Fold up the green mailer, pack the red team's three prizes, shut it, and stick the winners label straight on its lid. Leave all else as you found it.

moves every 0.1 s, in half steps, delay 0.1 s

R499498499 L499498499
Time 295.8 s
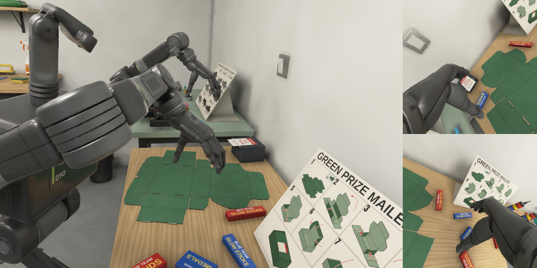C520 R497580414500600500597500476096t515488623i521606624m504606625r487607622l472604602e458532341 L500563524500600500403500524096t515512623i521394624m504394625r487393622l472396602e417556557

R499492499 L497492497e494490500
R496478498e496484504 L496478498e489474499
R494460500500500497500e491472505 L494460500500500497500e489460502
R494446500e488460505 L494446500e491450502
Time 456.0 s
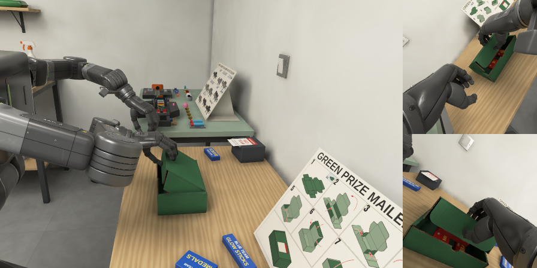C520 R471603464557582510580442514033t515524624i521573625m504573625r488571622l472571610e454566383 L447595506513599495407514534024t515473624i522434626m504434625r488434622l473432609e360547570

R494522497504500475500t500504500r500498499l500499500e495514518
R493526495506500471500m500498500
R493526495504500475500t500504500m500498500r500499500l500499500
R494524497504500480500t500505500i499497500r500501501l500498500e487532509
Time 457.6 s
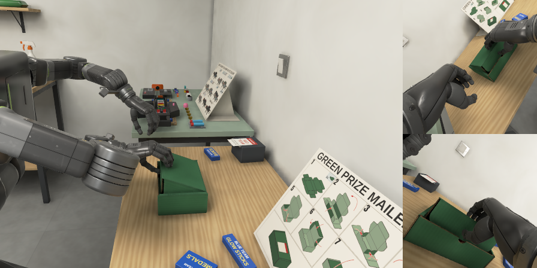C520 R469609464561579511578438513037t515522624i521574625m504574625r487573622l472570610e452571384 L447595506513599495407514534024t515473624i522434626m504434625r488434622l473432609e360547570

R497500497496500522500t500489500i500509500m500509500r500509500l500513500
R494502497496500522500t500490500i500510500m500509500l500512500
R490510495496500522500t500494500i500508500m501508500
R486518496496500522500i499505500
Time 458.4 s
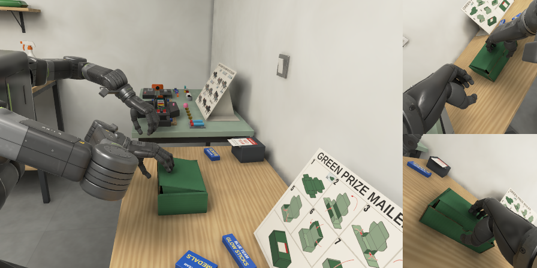C520 R465615463537593507591463516062t514512624i520588625m504589625r487583622l472584610e451573381 L447595506513599495407514534024t515473624i522434626m504434625r488434622l473432609e360547570

R496522498i500496500m500494500e500502503
R497518497m500493499
Rm500492499
R499504499i501498500m500492499
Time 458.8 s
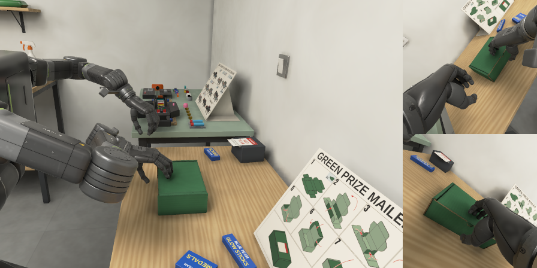C520 R464619463534594506592466516059t514512624i520584625m504587625r487583622l472584610e451573381 L447595506513599495407514534024t515473624i522434626m504434625r488434622l473432609e360547570

R499502499
Rm500492500
R497498497 L506498500500498497500t500502500i499498499m500498500r500498500l500497500
R496474496i500499500 L539496513499490484500
R496448493i500499500m500493500 L575496529499480472500i500498500r500498500
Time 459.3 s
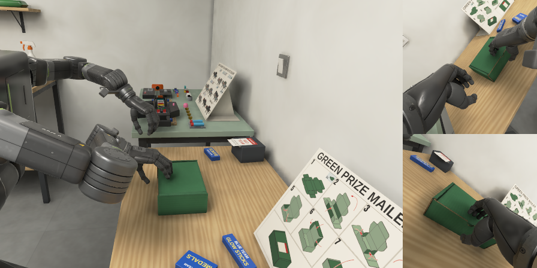C520 R464618463534594506592465516056t514511624i521583625m504582625r487583622l472584610e451573381 L448595507515599495407515532025t515474624i521433625m504433625r488433622l473430609e361548570

R504428478500496503500m500499500 L600496539499474463500
R508432455497486506500m500503500e514452438 L610496544498472459500
R513444431495474507500e508444398 L615500544498472456500
R514462417495466510500m500503500e493444369 L614508543498472456500
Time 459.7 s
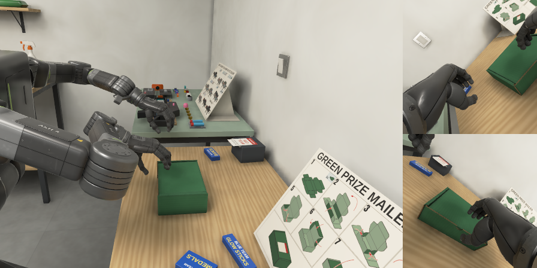C520 R465605457531595507592468523054t514512624i521582625m504580625r487583622l472584610e454564369 L470595516540592499409540515028t515475624i521431625m504432625r488431622l473429609e367556567

R517474412495462510500e473448354 L613522541499472457500
R517478412495462510500e458444352 L610532541499472457500
R517480409494460511500 L608544542498470456500
R516480410494460511500 L607548541499472457500e553618412
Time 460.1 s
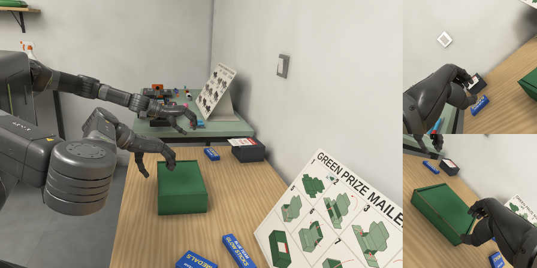C520 R468601439522597510585476547055t514512624i521582625m504581625r487583622l472584610e446553340 L494599525564576508424564498028t515475624i521431625m504432625r488431622l473429609e377575557

R516480416497462511500 L603550539499476463500e558604400
R517482420498464510500 L600550536499478469500e568578396
R515484430497468508500 L588554529500486479500e570546404
R511486441495474507500 L574550519
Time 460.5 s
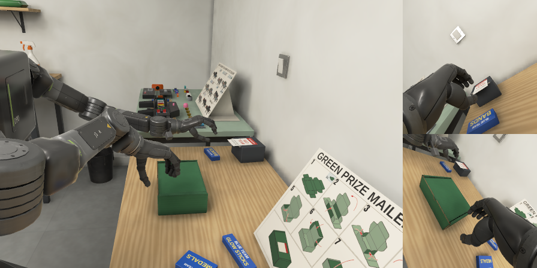C520 R471597422512599511571483569055t514512624i521582625m504581625r487583622l472584610e431544321 L516610533578559519442580486028t515475624i521431625m504432625r488431622l473429609e390591538

R506488465498484504500 L546530512500498497500
R501494486
R496498498500498500500
hold
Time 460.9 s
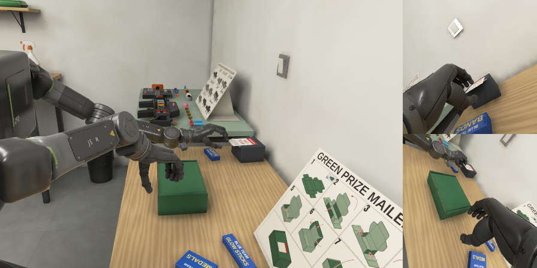C520 R473596415509599511564486576055t514512624i521582625m504581625r487583622l472584610e427543317 L524615535579558520444582486028t515475624i521431625m504432625r488431622l473429609e396591532

hold
R499498501
hold
L499496501
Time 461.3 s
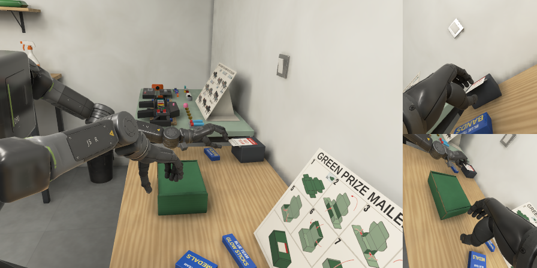C520 R473596415509599511564486576055t514512624i521582625m504581625r487583622l472584610e427543317 L524615535579558520444582486028t515475624i521431625m504432625r488431622l473429609e396591532

R497496503
L497496503
hold
R499498501
